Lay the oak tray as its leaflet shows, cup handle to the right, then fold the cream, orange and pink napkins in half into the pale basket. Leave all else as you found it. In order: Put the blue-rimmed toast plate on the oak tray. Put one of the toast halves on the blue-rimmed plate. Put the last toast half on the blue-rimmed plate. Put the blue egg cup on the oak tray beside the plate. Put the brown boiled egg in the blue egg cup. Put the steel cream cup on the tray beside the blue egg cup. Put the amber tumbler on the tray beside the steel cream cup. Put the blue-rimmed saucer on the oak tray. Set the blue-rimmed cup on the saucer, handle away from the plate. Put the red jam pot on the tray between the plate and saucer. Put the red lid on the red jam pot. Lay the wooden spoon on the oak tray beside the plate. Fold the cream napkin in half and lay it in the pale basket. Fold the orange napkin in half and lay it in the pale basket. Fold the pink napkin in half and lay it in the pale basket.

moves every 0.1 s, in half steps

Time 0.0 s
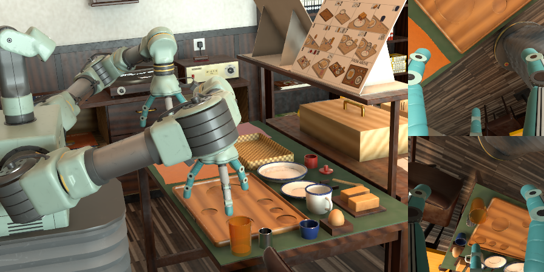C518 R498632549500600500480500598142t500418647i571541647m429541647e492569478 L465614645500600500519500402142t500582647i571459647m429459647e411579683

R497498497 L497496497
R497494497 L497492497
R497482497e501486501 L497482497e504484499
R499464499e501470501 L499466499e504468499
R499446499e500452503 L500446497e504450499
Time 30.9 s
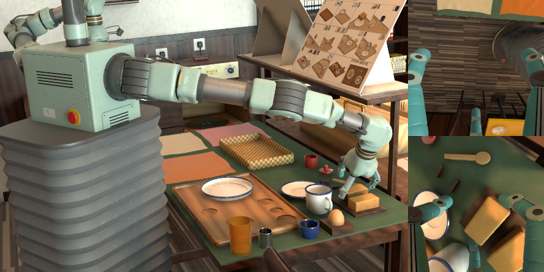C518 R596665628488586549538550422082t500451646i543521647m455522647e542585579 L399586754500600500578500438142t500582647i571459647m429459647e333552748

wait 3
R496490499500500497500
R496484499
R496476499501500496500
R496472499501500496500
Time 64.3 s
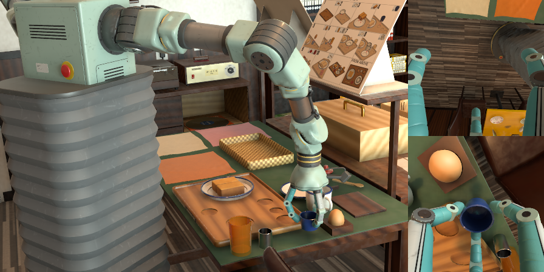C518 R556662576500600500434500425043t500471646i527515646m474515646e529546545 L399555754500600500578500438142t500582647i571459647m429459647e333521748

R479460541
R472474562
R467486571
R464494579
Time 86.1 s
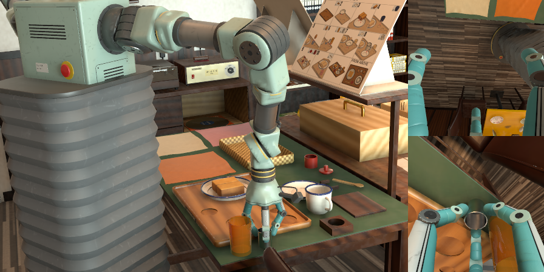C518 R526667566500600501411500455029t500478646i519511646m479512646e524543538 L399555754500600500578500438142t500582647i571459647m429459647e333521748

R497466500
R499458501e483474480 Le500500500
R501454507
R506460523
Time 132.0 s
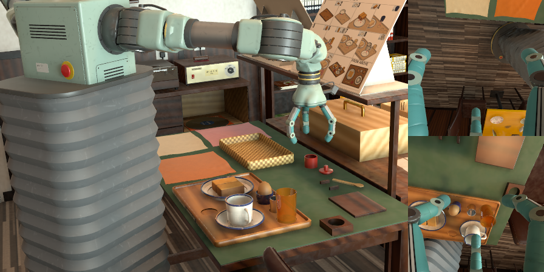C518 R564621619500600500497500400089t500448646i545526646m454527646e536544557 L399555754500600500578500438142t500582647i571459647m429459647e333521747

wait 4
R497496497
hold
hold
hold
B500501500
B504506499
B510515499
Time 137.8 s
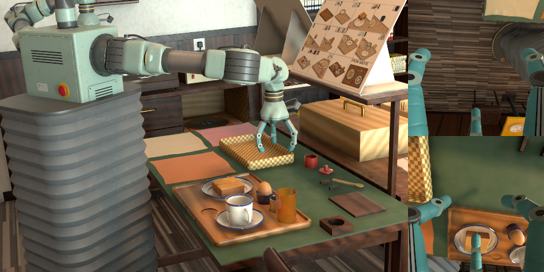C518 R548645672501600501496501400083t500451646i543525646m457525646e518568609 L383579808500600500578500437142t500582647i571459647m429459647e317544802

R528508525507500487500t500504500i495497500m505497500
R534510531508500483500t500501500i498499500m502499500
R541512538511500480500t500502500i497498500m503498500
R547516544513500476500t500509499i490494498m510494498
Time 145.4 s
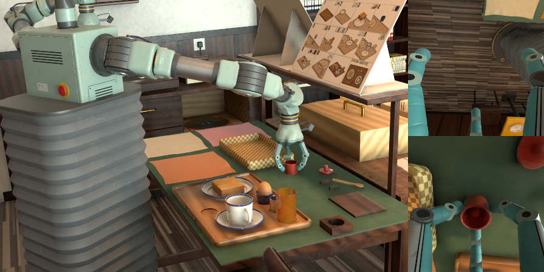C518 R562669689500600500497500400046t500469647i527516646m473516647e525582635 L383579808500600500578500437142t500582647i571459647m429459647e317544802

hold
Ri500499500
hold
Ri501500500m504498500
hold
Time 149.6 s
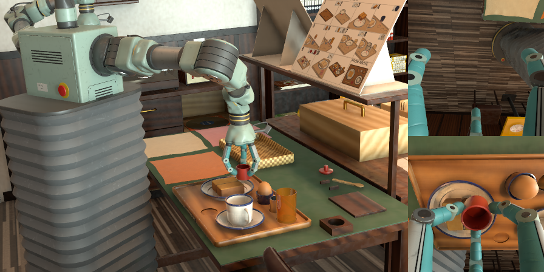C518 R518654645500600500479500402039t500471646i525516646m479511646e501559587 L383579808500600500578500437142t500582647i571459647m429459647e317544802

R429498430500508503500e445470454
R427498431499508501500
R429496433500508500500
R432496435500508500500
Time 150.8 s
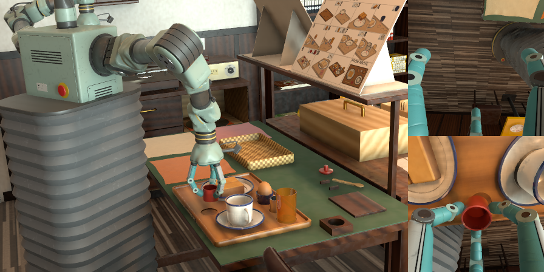C518 R492659618500600500468500405039t500471646i525516646m480512646e479548572 L383579808500600500578500437142t500582647i571459647m429459647e318544802

R486528483
R489522486e499520499
R491518492
R494510494
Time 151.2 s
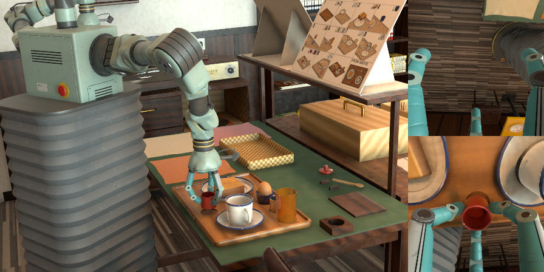C518 R490663616500600500468500405039t500471646i525516646m480512646e479550571 L383579808500600500578500437142t500582647i571459647m429459647e318544802

hold
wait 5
R499498501
hold
hold
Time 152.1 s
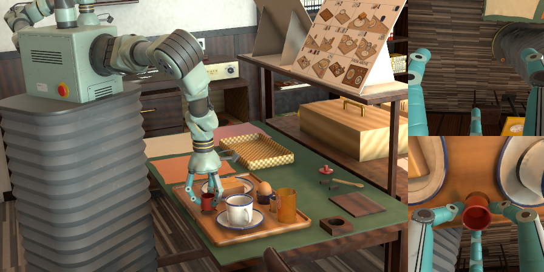C518 R490663616500600500468500405039t500471646i525516646m480512646e479551571 L383579808500600500578500437142t500582647i571459647m429459647e318544802

hold
R500502497
R500508494
R500512494
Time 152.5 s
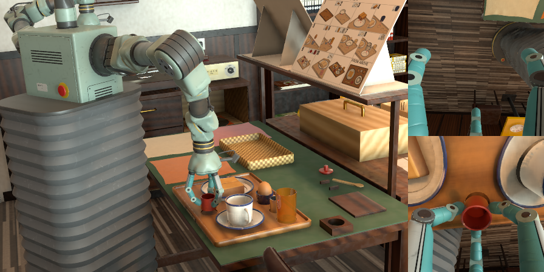C518 R490664616500600500468500405039t500471646i525516646m480512646e480552571 L383579808500600500578500437142t500582647i571459647m429459647e318544802

R500514494
R500514497
R499514499
R500510500
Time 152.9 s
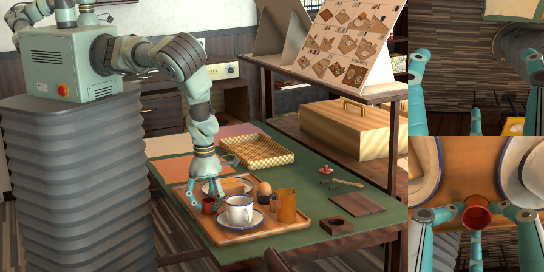C518 R490667615500600500468500405039t500471646i525516646m480512646e481553572 L383579808500600500578500437142t500582647i571459647m429459647e318544802

R499508499
R499504499
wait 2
Rt500507498i493494497m506497498
Rt500502499i497498499m502499499
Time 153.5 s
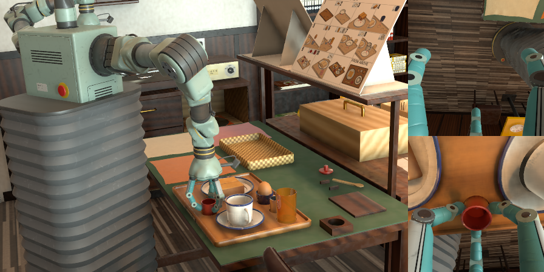C518 R490668615500600500468500405039t500471646i525516646m479512646e482554572 L383579808500600500578500437142t500582647i571459647m429459647e318544802

Rt500499500i501500500m499500500
Rt500498500i502501500m498501500
Rt500497500i503502500m497502500
Rt500496500i504502500m496502500
Rt500493500i506503500m491506500
Ri504501500m491505500
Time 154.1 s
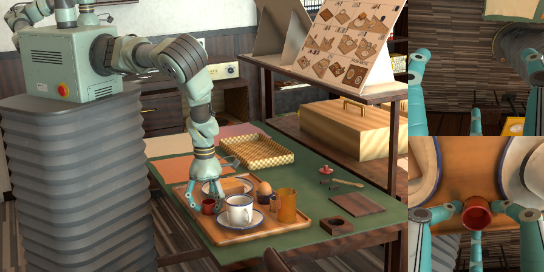C518 R490668615500600500468500405050t500466646i530518646m474515646e482554572 L383579808500600500578500437142t500582647i571459647m429459647e318544802

hold
hold
hold
hold
R499488499
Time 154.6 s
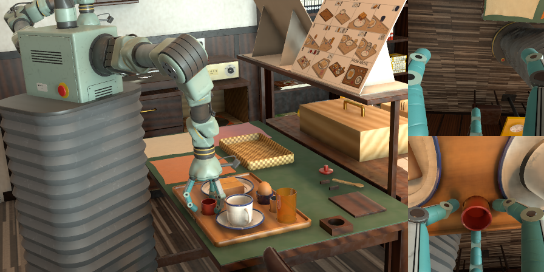C518 R490668615500600500468500405059t500462646i532519646m467519646e482554572 L383579808500600500578500437142t500582647i571459647m429459647e318544802

R499476499
R499462499
R500450500
R507438507
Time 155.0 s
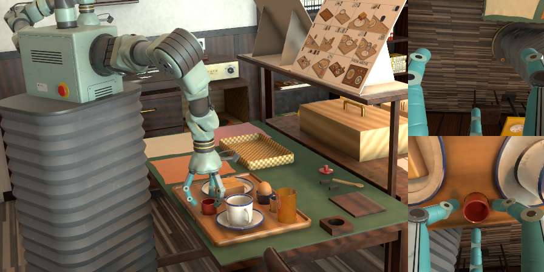C518 R491662615500600500468500405059t500462646i532519646m467519646e479551571 L383579808500600500578500437142t500582647i571459647m429459647e318544802

R514434514
R513450513
hold
hold
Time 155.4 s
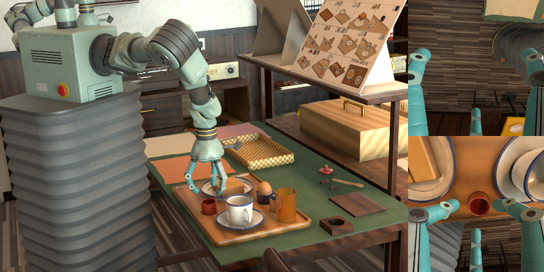C518 R492655617500600500468500405059t500462646i532519646m467519646e477545571 L383579808500600500578500437142t500582647i571459647m429459647e318544802

R500496500
hold
hold
R521494518503510497500t500507500i493496500m506496500
R547492538506520491500t500511500i490494500m510495500
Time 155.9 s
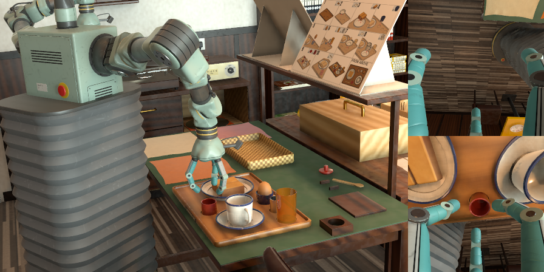C518 R494654619501600501466501406053t500465646i530517646m470517646e477545571 L383579808500600500578500437142t500582647i571459647m429459647e318544802

R571492559507528490500t500511500m510495500
R582494567508530489500t500505500i497498500m504498500
R587496572507528490500t500503499i496497499m504497499e555548524
R588496573508528489500t500502500i498499500m502499500e555548527
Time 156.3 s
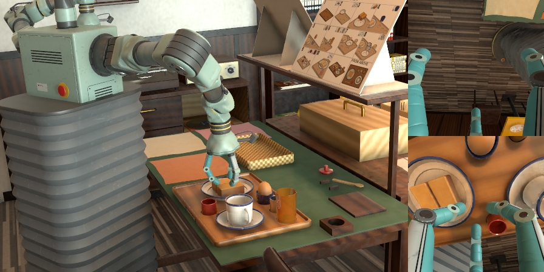C518 R507654630507600504451507413037t500474646i523513646m477513646e484551574 L383579808500600500578500437142t500582647i571459647m429459647e318544802

R588494573508528489500t500504501i497498501m503498501
R587494572508528489500t500503501i498499501
R587494572508528491500t500502499i496498499m503498499
R588494573510528490500t500501500i499500500m501499500
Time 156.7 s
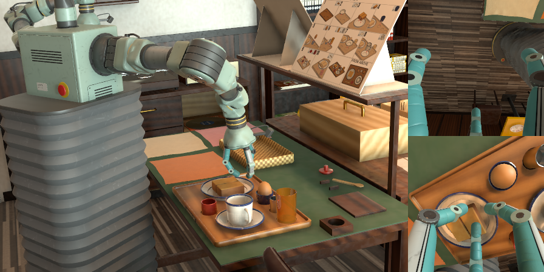C518 R522653642513599507439514422030t500477646i520511646m480512646e493558579 L383579808500600500578500437142t500582647i571459647m429459647e317544802

R590496572508528489500
R590498572508530489500
R591500567508530489500
R592502566508528489500
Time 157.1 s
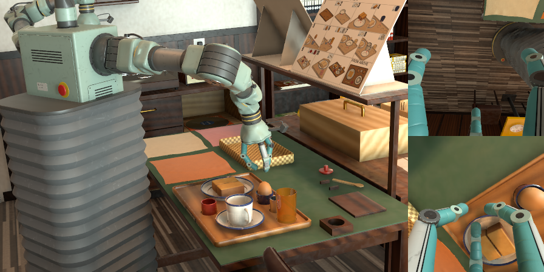C518 R536654653519598509428521434030t500477647i520512647m480512647e503562588 L383579808500600500578500437142t500582647i571459647m429459647e317544802

R595504563508524489500
R597508562510520490500
R597512559511520489500
R597514556511518489500
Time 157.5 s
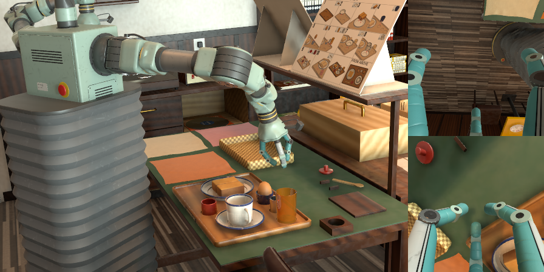C518 R552655663526596512422528444030t500477647i520512647m480512647e511566598 L383579808500600500578500437142t500582647i571459647m429459647e317544802

R595516552511518489500
R595516549511518489500
R591516545510518490500
R587516543510516490500
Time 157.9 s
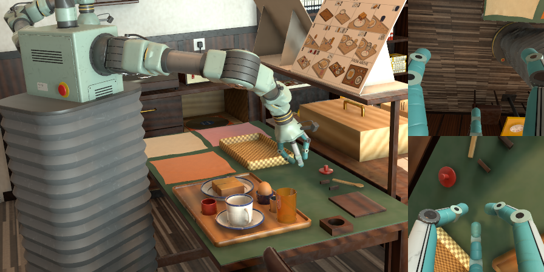C518 R568658672532594514418535454030t500477647i520512647m480512647e517569608 L383579808500600500578500437142t500582647i571459647m429459647e317544802

R579514539510514490500e530518563
R574512536508514491500
R567510532507512493500
R560510531506510494500
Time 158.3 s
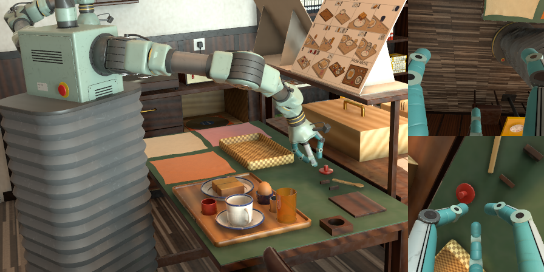C518 R580661678537592516417540462030t500477647i520512647m480512647e521572617 L383579808500600500578500437142t500582647i571459647m429459647e317544802

R551510525504506496500
R547508524
R540506520
R534506517
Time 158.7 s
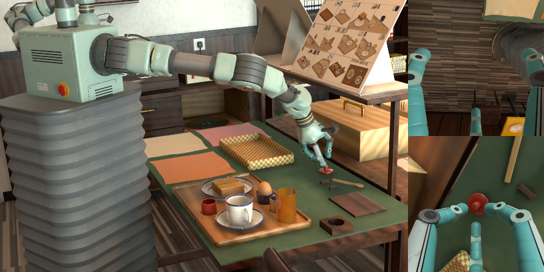C518 R588663682538591517417542464030t500477647i520512647m480512647e523575625 L383579808500600500578500437142t500582647i571459647m429459647e317544802

R526506511
R520504508
R511500506
hold
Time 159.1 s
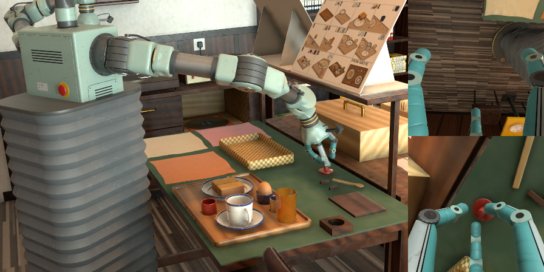C518 R591664683538591517417542464030t500477647i520512647m480512647e524577629 L383579808500600500578500437142t500582647i571459647m429459647e317544802

hold
hold
R500500500
R501504501
R501510501
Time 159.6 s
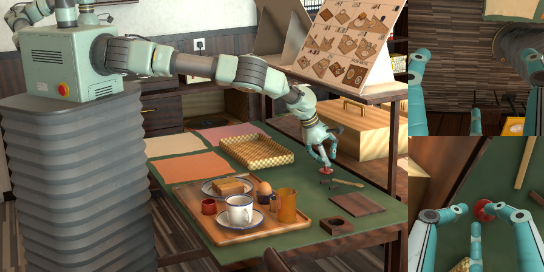C518 R591664684539591517417542464030t500477647i520512647m480512647e524577630 L383579808500600500578500437142t500582647i571459647m429459647e317544802

R503512503
R501514501
R501514501
R500514500
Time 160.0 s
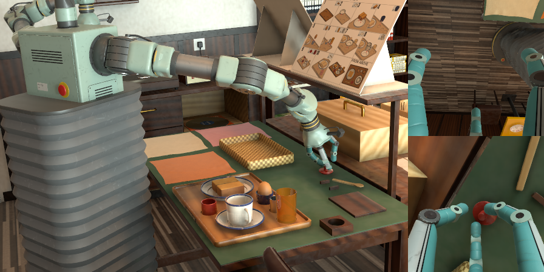C518 R592667684538591517417542464030t500477647i520512647m480512647e524579631 L383579808500600500578500437142t500582647i571459647m429459647e317544802

R499512501
R499510499
hold
R499504499
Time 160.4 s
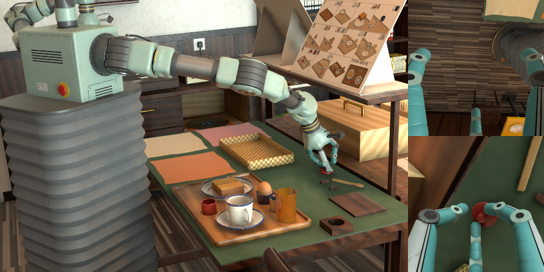C518 R592669684539591517417542464030t500477647i520511646m480511647e524580632 L383579808500600500578500437142t500582647i571459647m429459647e317544802

hold
hold
Rm500501500
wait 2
Rt500509500i493497501m507497501
